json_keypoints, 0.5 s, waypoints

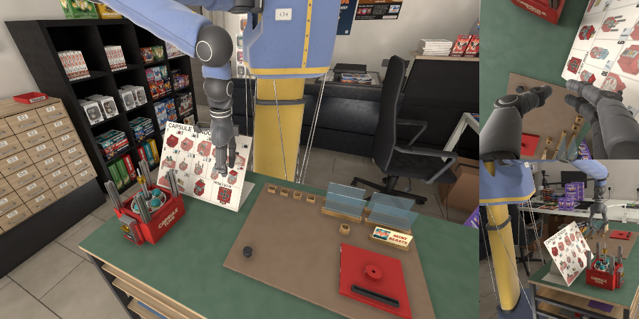R 654 -281 238, -5 1 -100, -99 13 5, 22, tips 0 -24 177, 15 22 178, -15 21 178. Base. Camera 1244 -208 650, -84 -4 -55, -3 100 -2
{"arm": {"points": [660.0, -281.5, 357.4, 674.9, -283.3, 236.5, 632.9, -277.8, 238.7], "thumb": [0.0, -23.5, 177.1], "index": [15.2, 21.6, 177.7], "middle": [-15.2, 21.1, 177.7]}, "base": [0.0, 0.0, 0.000]}

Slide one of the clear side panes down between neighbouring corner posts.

{"arm": {"points": [668.7, -84.7, 332.4, 678.7, -86.8, 211.0, 638.2, -75.8, 214.8], "index": [15.2, 21.8, 177.7], "middle": [-15.2, 20.7, 177.7]}}
